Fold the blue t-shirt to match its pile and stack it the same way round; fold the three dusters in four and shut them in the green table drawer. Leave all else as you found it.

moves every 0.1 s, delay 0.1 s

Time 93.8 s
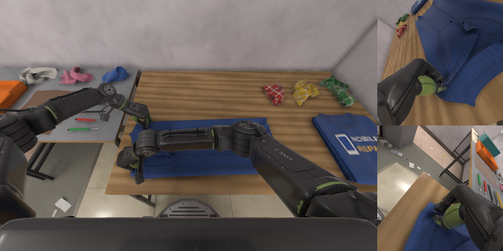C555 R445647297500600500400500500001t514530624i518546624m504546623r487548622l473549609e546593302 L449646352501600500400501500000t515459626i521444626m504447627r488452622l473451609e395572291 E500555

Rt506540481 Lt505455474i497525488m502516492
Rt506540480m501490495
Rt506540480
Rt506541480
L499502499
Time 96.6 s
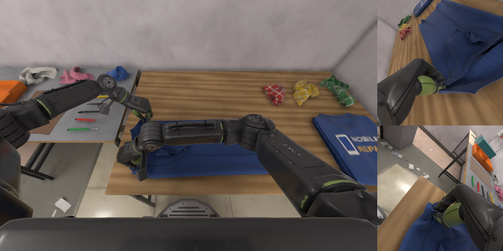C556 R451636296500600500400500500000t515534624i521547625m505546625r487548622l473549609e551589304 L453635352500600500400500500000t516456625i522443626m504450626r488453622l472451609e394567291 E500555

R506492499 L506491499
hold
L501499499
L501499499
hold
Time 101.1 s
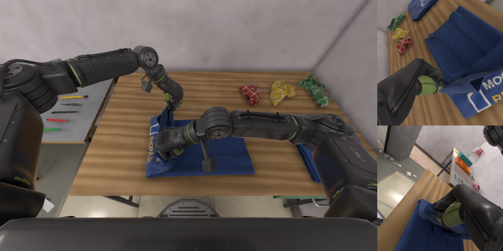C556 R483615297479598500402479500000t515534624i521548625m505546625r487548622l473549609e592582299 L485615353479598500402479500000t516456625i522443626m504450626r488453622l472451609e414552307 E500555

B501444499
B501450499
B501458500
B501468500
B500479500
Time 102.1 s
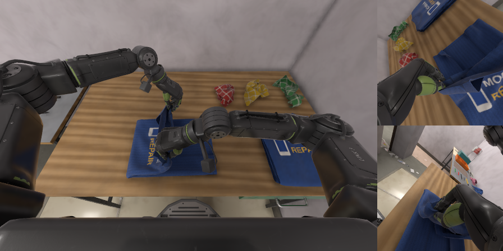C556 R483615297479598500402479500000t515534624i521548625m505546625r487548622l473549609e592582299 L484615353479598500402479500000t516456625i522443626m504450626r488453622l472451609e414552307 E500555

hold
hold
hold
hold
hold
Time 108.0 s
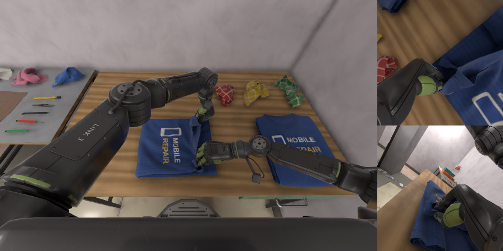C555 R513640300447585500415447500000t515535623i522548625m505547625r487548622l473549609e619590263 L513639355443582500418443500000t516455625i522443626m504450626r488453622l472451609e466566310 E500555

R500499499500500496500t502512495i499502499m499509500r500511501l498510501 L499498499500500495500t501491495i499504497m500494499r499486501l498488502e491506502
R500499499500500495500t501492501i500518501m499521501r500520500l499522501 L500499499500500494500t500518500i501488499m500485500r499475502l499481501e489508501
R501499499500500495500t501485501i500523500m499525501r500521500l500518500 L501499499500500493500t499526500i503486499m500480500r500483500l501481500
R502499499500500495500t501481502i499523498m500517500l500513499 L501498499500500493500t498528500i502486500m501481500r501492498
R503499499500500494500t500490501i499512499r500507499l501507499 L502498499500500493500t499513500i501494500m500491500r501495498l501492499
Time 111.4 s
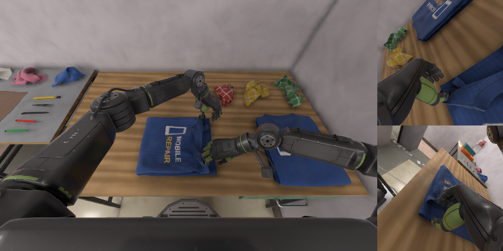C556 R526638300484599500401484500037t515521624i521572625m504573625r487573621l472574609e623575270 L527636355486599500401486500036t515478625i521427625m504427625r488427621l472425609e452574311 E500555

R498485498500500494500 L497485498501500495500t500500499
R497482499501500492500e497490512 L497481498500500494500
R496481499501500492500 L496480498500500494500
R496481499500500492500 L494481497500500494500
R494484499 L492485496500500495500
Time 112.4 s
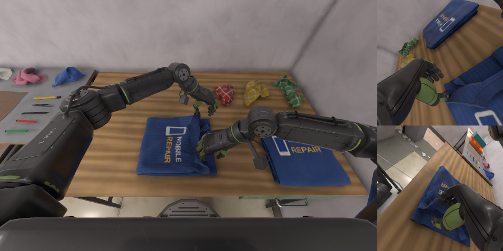C556 R521625301500600500400500500037t515521624i521572625m504573625r487573621l472574609e617572281 L519624352500600500400500500036t515479624i521427625m504427625r488427621l472425609e434572310 E500555

R472498505 L464498488
R477498504 L470498490
R485498502 L481499493e484498495
R494499500500500500500 L493499496
hold
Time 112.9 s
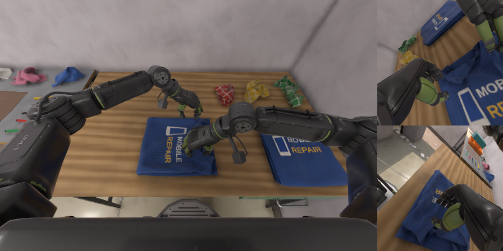C556 R509624303500600500400500500037t515521624i521572625m504573625r487573621l472574609e608575291 L504624347500600500400500500036t515479625i521427625m504427625r488427621l472425609e419572306 E500555

hold
R500499499
R499499499 L499499499
hold
B499500500
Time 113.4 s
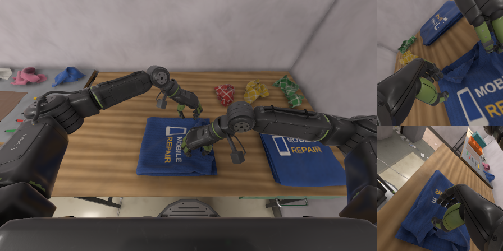C556 R509624303500600500400500500037t515521624i521572625m504573625r487573621l472574609e607575291 L504624347500600500400500500036t515479625i521427625m504427625r488427621l472425609e418572306 E500555

B491502500
B477504500
B462507500
B451509501
B447510501
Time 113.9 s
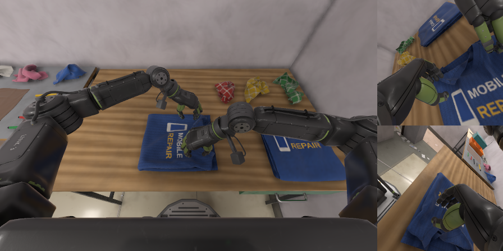C556 R509624302500600499400500500037t515521624i521572625m504573625r487573621l472574609e607574288 L503624345500600500400500500036t515479625i521427625m504427625r488427621l472425609e417572303 E500555

B450509501
B459507500
B472505500
B489502500
hold
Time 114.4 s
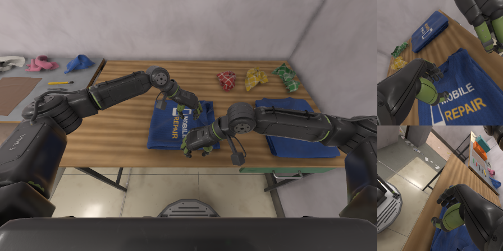C556 R509624301500600499400500500037t515521624i521572625m504573625r487573621l472574609e608575287 L504624344500600500400500500036t515479625i521427625m504427625r488427621l472425609e418572301 E500555

hold
hold
hold
hold
hold
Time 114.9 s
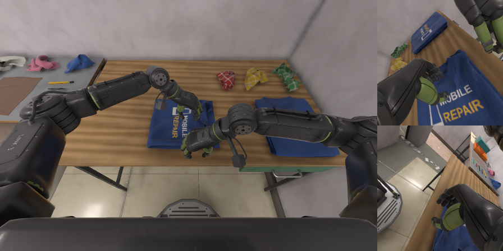C556 R509624300500600500400500500037t515521624i521572625m504573625r487573621l472574609e608575286 L504624343500600500400500500036t515479625i521427625m504427625r488427621l472425609e416571300 E500555

hold
hold
L499501499
R500500500500503500500 L497500500500499500500
R500500501500507500500 L494500503500497500500
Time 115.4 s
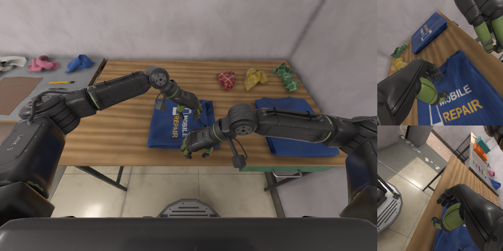C556 R509624300500600500400500500037t515521624i521572625m504573625r487573621l472574609e608575287 L504623343500600500400500500036t515479625i521427625m504427625r488427621l472425609e416571301 E500555

R501500503500511500500 L491500507500495500500
R502501505500513500500 L489500509500494500500
R502501506500514500500 L489500510500494500500
R501501506501515500500 L489501511500494500500
R501501506501515500500 L488501511501494500500
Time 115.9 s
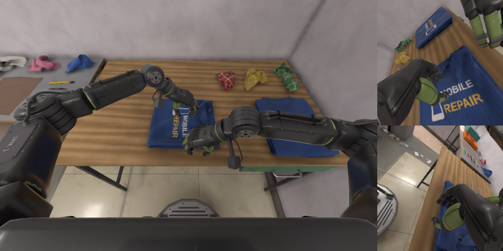C556 R510623303500600499402500519037t515521624i521572625m504573625r487573621l472574609e609576285 L499623348500600500400500492036t515479625i521427625m504427625r488427621l472425609e414571300 E500555

R501501506500515500500 L488500510501494500500
R501501506500515500500 L490500509500494500500
R501501506500515500500 L490500509500494500500
R502501506500515500500 L490501509500494500500
R502501507500514499500 L490501509500494500500
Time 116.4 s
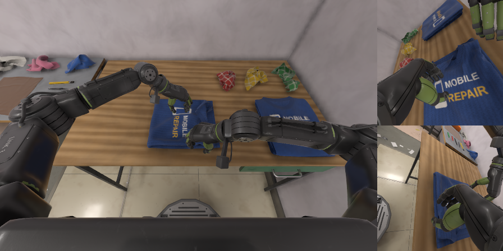C556 R511623307499600500411499546037t515521624i521572625m504573625r487573621l472574609e609579284 L494624354500600500402500480036t515479625i521427625m504427625r488427621l472425609e412571299 E500555

R502501507500514499500 L491501509500494500500
R501501507500515500500 L491500509500494500500
R501500506501515500500 L492500508501494501500
R501500506501515500500 L492501508501495501500
R502501507500515500500 L492501508500495500500
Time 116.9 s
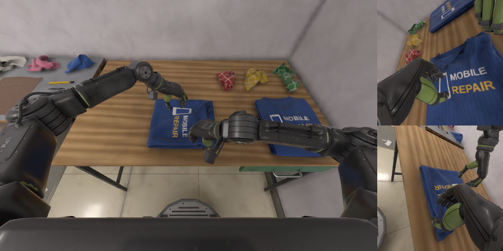C556 R512623312499600500427500569037t515521624i521572625m504573625r487573621l472574609e607582284 L489624360500600500405500470036t515479625i521427625m504427625r488427621l472425609e411571299 E500555

R502502508500515500500e491502506 L493501507500495500500
R501501508500514499500 L493501507500495500500
R501501507500514499500 L493501507500495500500
R501501507500515500500 L493501507500494500500
R502501508501515500500 L494501507501494500500
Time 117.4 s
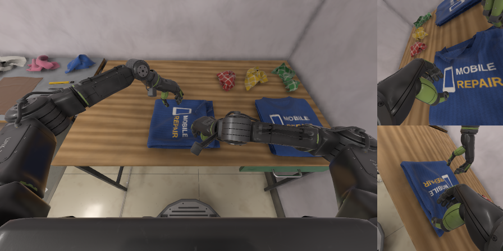C556 R513624316500600500449500586037t515521624i521572625m504573625r487573621l472574609e602585286 L485624365500600499408500461036t515479625i521427625m504427625r488427621l472425609e411571299 E500555

R502501508500515500500 L494501507501495500500e511499506
R502501507500515500500 L495501506500495500500
R501501507500515500500 L495500506500495500500
R501501508500515500500 L496501506500495501500
R501501508500514499500 L496501506501495501500
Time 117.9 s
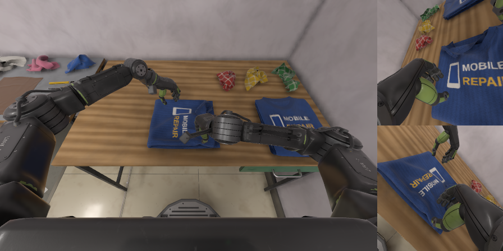C556 R514624321499600500475500597037t515521624i521572625m504573625r487573621l472574609e597588288 L482625370500600499412500452036t515479625i521427625m504427625r488427621l472425609e411570299 E500555

R502501508500515499500 L496502506501495500500
R502503509501516500500 L495503506500495500500
R501506510501518500500 L496505506500495500500
R502509511500519500500e483505506 L497507506500494500500
R502511512500519500500 L497510505500494500500
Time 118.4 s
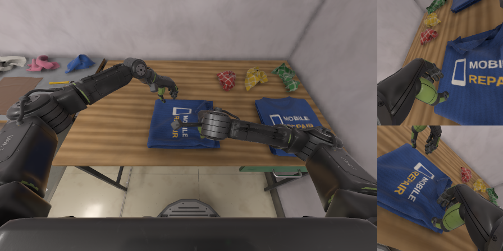C556 R515625327500600500505500600037t515521624i521572625m504573625r487573621l472574609e589592291 L480627375500600500417500444036t515479625i521427625m504427625r488427621l472425609e413570300 E500555

R502513511500517500500 L497511505501495500500
R501515509500515500500 L498511504501496500500
R502514507501512500500 L498511502500496501500
R501514504501508500500 L499511500
R501514501500504500500 L500510499
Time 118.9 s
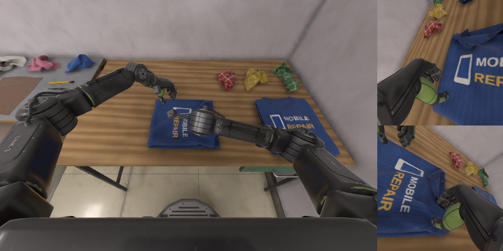C556 R515632333500600500534500594036t515521624i521572625m504573625r487573621l472574609e582595291 L478632379500600499423500437036t515479625i521427625m504427625r488427621l472425609e415572300 E500555

R500513499 L501510498
R500512499 L500510497
R500513498 L500510496
R500514498 L500510497
R501513499 L500510497
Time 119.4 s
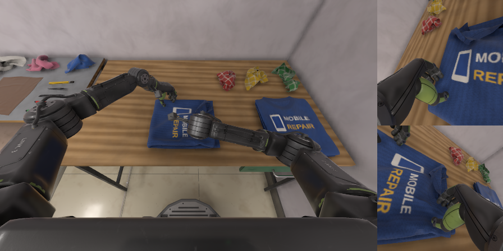C556 R515639333500600500538500593036t515521624i521572625m504573625r487573621l472574609e581598289 L478638379500600499423499436036t515479625i521427625m504427625r488427621l472425609e417575300 E500555

R501511499e499499501 L500508497
R500508499 L501506497
R500504499 L501503497
hold
hold
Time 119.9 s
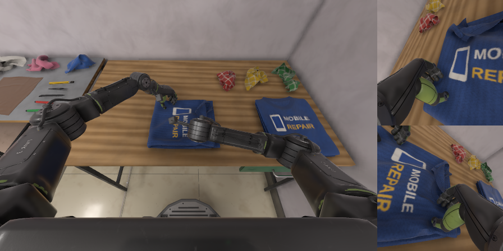C556 R515644334500600500538500593036t515521624i521572625m504573625r487573621l472574609e582599288 L478642379500600499423500436036t515479625i521427625m504428625r488427621l472425609e418577300 E500555

hold
Rm500499500
hold
R501502498 L501500498
L501501498
Rm500501500
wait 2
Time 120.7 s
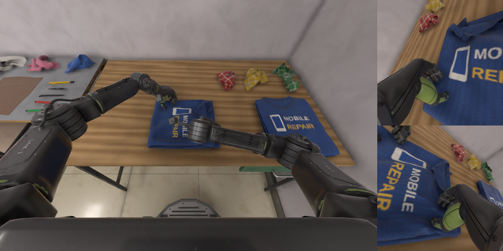C556 R516644333500600500538500593036t515521624i521572625m504572625r487573621l472574609e582599288 L478643379500600499423500436036t515479625i521427625m504428625r488427621l472425609e419577300 E500555

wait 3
R501501499
R501504499 L501502497
R501507498 L501506497
R500506498
R500504499m500500501 L500501496
hold
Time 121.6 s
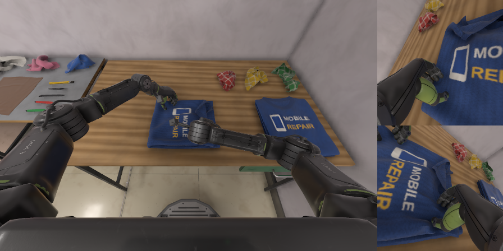C556 R516646333500600500538500593036t515521624i521572625m504572625r487573621l472574609e582600288 L478644379500600500423500436036t515479625i521428625m504428625r488427621l472425609e419578300 E500555

hold
L500501497t500500499
Li499500500
Rm500502500 L500501497m499500501
hold
Rm500502501
L500501497
Lt500500501i500500501m500499500
Rt499500501 Li501500501m501499500
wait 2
Rm499502501
Lt501500500
R501502499 L500501497500499500500i500500499
R503502499500498500500t499500499 L498502495500497500500
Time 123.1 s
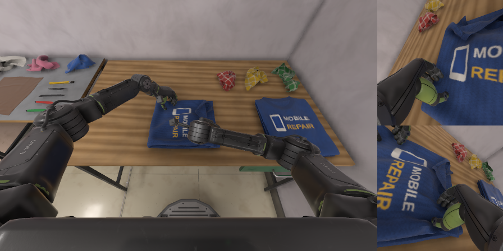C556 R516646334500600500538500593036t515522625i521572625m503572625r487573621l472574609e582600288 L478644380500600500423500436036t515479625i521428626m504428625r488427621l472425609e419578300 E500555

R504502500500496499500 L497502492501495500500
R506502500500494499500 L496502490501494501500
R507502500500494500500m501502500 L496502489500494501500
R507502500500493500500 L495501489499493500500
R507502501500493500500t500499500m501503501 L495502488499493500500t500501500
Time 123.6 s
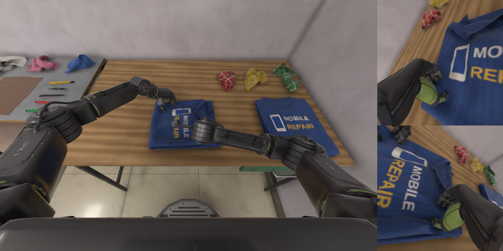C556 R517646334500600500531500595036t515521624i521572625m504572625r487573621l472574609e585599287 L477645377500600501429501430036t515478624i521427625m504427625r488427621l472425609e415578298 E500555

R507502501500492500500 L495502487500492501500
R508502501500491500500 L496502486500491501500
R508502501500491500500t499500500 L495503486500491500500m499501500
R508502502500491500500m499502501 L495503485499491500500
R508502503500490500500 L496502484499490500500i499501501
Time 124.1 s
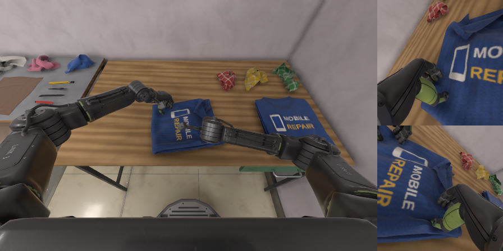C556 R521646335500600500516500599037t516521624i521572625m505573625r487573621l472574609e592596286 L474645372500600501440501420036t515478624i521427625m504427625r488427621l472425609e409578295 E500555

R508502503500490500500 L495503484500490500500t501502500
R508502503500490500500 L496503483500489500500m500501500
R508502503500489499500 L496503482499489501500
R508502504500489499500m500502500 L496503482499489501500
R507502504499489500500t498501500 L496503482499489500500i500501499m501501499
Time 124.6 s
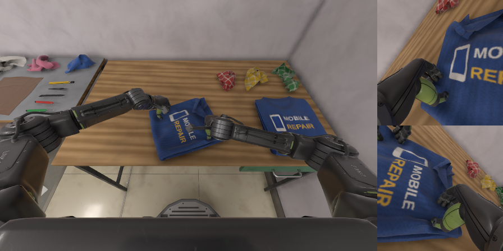C556 R524646338500600500498500600037t516521624i521572625m504573626r487573621l472574609e599593284 L472645365500600501456501410036t515478624i520428626m503428625r488427621l472425609e403579291 E500555

R504502502499492500500 L498503487499492500500i501501499
R503501500500497500500 L499503493
R501502499
Rm500501501 Lm500500501
hold
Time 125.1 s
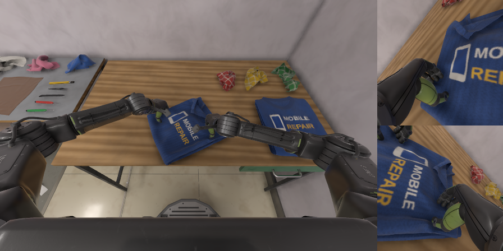C556 R526646339500600500487500599036t515522624i521572625m504573625r487573621l472574609e602590283 L471645361500600500466500406035t515479624i521428625m504428625r488427621l472425609e402581288 E500555

hold
Rt499499501 Lt500502500i499500500
hold
hold
hold
Li501500500m500499500
Rt499499499 Lt500501501
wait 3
R502502500500498500500 L499503494500498500500
R504502502500493500500t499500500 L498502487500494501500
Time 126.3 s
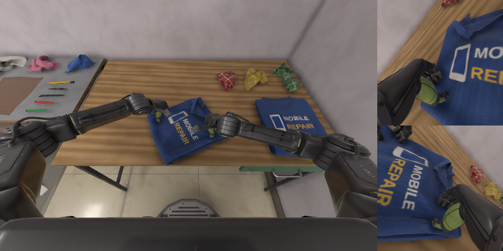C556 R526646339500600500487500599036t515521624i521572625m504572625r487573621l472574609e602591283 L471645361500600500466501406036t515479625i521428625m504428625r488427621l472425609e402581289 E500555

R505502504501489500500t500500501 L497502481499490501500m499500501
R505502505501488500500 L497503479499488500500t501502500
R505502505500488500500 L498503479500488500500i500500501
R505502506500488499500t499500499 L499502479500488500500
R504502506500488499500t499500499 L499503479499488500500
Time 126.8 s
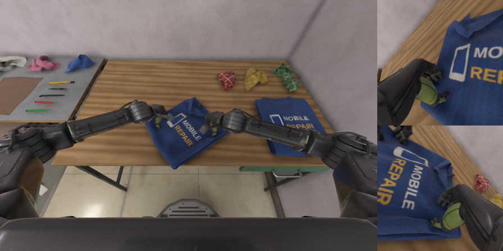C556 R528646342500600500468500595036t516521625i521572625m504572625r487573621l472574609e605587282 L470645352500600501484501401037t515479625i521427626m504427626r488427621l472425609e399584285 E500555

R503502506500488500500 L499503479499487500500m500501500
R502502506500487500500 L500503479500487501500i499501499m500501499
R502502506500487500500 L501503479500488501500
R501502505500488500500 L502502479499488500500
R500502505500488500500t498500500 L502503479499488500500
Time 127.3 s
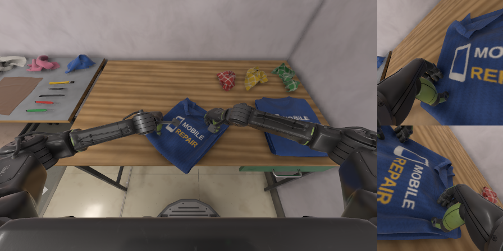C556 R529646346500600500447500585036t516521624i521572625m504572625r487573621l472574609e607583283 L469645342500600501506501400036t515479625i520428625m504428625r488427621l472425609e400588283 E500555

R500502505500488500500 L503503480500488500500t500501500
R499501505500488500500 L504502480500488500500m501500500
R498502504500488500500 L504502481499488500500i501500500
R498502504500489500500 L504503481499489500500
R497502504500489500500 L504503482500489500500
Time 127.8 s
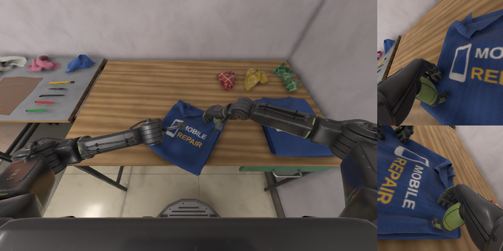C556 R528646349500600500430500571036t515521624i521572625m504572625r487573621l472574609e607579286 L471645333500600500528500404036t515479624i521428625m504427625r488427621l472425609e403594282 E500555

R497502503500489500500 L504502482500489500500
R497502502500490500500t499501501 L505503483499490500500
R496501502500490500500 L505503484499490501500m499501500
R496502502500491499500 L505502484500491501500
R496502502500491499500 L505502485500491500500
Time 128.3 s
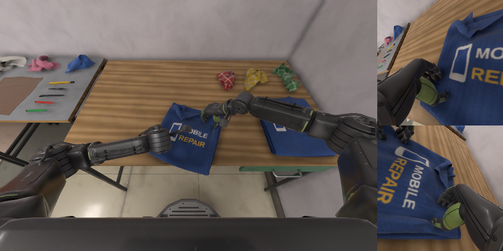C556 R527646352500600500418500557036t515521625i521572625m504572625r487573621l472574609e605577289 L473645325499600500546500411036t515478624i521428625m504427625r488427621l472425609e409599281 E500555

R496502501500491500500m499503500 L505503486500491500500m500501501
R495502501500492500500 L506503487500492500500
R496502501500492500500t499500499 L505502488499493500500i499500501
R496501501500493500500m500502501 L505502488499493500500t500502500
R496501500500494500500 L505503489500494500500
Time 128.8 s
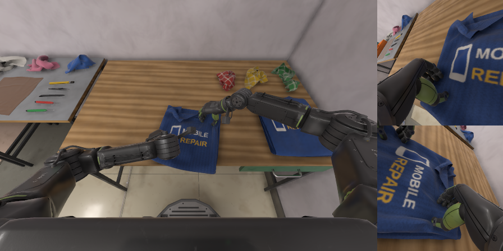C556 R525646353500600500410500545036t515522625i521572625m503573625r487573621l472574609e601577291 L476645319500600500558500419036t515478624i521427626m504428626r488427621l472425609e415604280 E500555

R496502500501494500500m501501501 L505503490500494499500i500501500
R496502499501495500500 L503502492499495500500i500501499m500501499
Ri500501501 L500502494
hold
Rm500501501 Lt501502500
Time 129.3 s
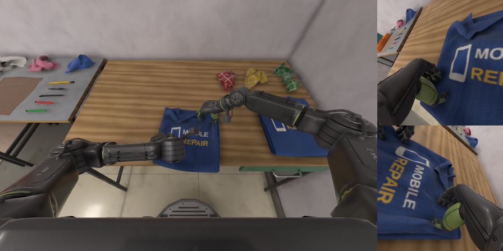C556 R523646354500600501407499538037t515521624i521572626m504573625r487573621l472574609e599578292 L478645316500600500564500423035t515479624i521428625m504428625r488427621l472425609e417601285 E500555

Lm500499500
Le499489509
Rt500501500i500500499 L498502498t500502501
L499502499500500500500r500504500l500504500
Lt500495500i500502500m500500501r500506500l500506500
Lt500491498i500504499m500502500
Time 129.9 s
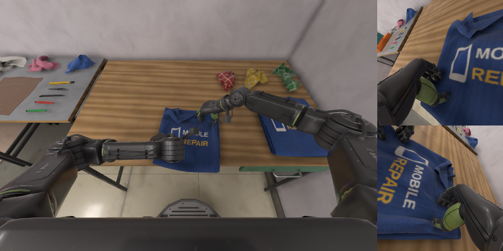C556 R523647354500600501407499538036t515521624i521572625m504573626r487573621l472574609e599578292 L477645316499600500564500423036t516480624i521429625m504428625r488428621l472426609e417598287 E500555

Rm500501500 Lt500493499i500503500r500504500l500504500
Lt500497499
Lr500502500l501502500
Lt500501500r500502500l501502500
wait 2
Lt500501501
Lm500500501
hold
Lr500502500l500501500
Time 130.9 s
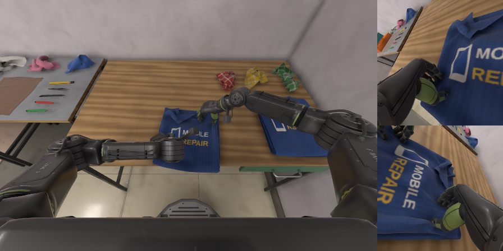C556 R523647354500600501407499538036t515521624i521572625m504572625r487573621l472574609e599578292 L477645316499600500564500423029t516475624i521431625m504431625r488436622l473434609e417598287 E500555

Lm500501500
Rt501501501
hold
hold
hold
hold
Rt500501499
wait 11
Rm499500501
hold
hold
Rt499500500m500501500
R500502498
hold
Rt500501500
Rm501501500
hold
hold
hold
Rm500501501
hold
Rt500500501
Rt500500501
Rt499500500
R499502497499499499500t500500499 L500502498
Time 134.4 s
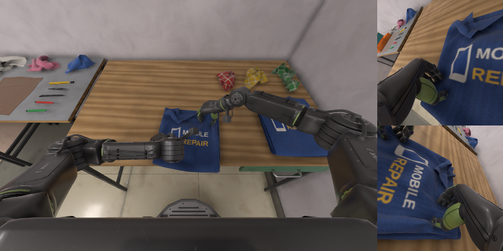C556 R523646354500600501407499538036t515521625i521572625m504572625r487573621l472574609e599578292 L477645316499600500564500423028t516475624i521432625m504431625r488436622l473435609e417598287 E500555

R498501497 L499501496
R498501497499498499500m499501500 L499501495500502500500
R498502497 L498502494500503500500
R498502497500498500500 L498502493500503500500t499500500
R498501497500498500500 L498502491499503500500
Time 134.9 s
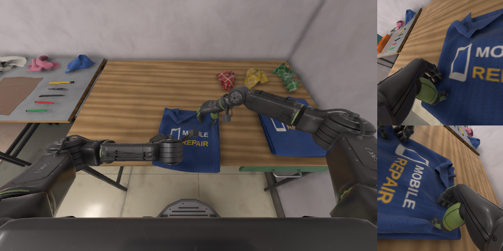C556 R523647354501600500407501536037t515521624i521572625m503572625r487573621l472574609e598578293 L477645315499600500562501422028t516475624i521432625m504432625r488436622l473435609e416598287 E500555

R498501498500498500500 L498502491499503500500r500501500
R498502498500498500500m501501501 L499503492500503500500i500501500
L499503494500503500500l500501500
R499502498500499499500 L499502495
Rt499501500
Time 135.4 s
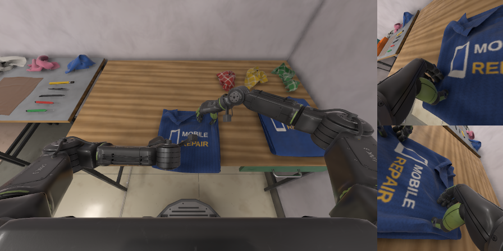C556 R522647354500600500406500533037t515521624i521572625m504572625r487573621l472574609e598579293 L476645312500600500558500419028t516474624i521431625m504432625r488437622l473435609e414598286 E500555

hold
R500502497
hold
hold
Rt499501501
hold
Rm500502500
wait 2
Rt499500499
hold
R500500498t498489499i500511501m500512501r500510500l501508500 L499501498t499502500i501500500m500499500r500499500l500498500
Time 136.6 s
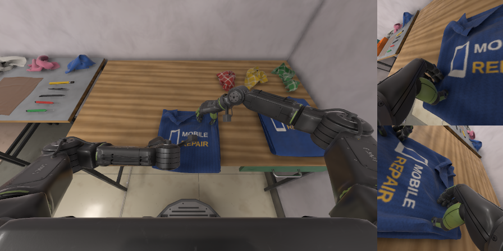C556 R522647354501600500405501533036t515522625i521573625m504573625r487573621l472574609e598578293 L476645312500600500558500418027t516474624i521431625m504432625r488437622l473436609e414598286 E500555

R500498498t498487499i500513500m500514500 L499498498500501500500t499507500i500494500m500494500r500491501l499491501
R500494498t499487499i500512500m500514500l500507500 L499494498t499513500i500489500m500488500r500488500l500485501
R500490498t500490500i500505500m500506500l500504500 L499491499500501500500t499513500i500488500m500488500r500485500l500486500e498491507
R500488498t500494500i500499500m500498500 L500489499500502499500t500509500m500490500r500488499l500489499e498487509
R500488497500501501500t501506501m500498500r500498500l500499500 L500489500500502499500i500496500m500496500l500494499e497486509
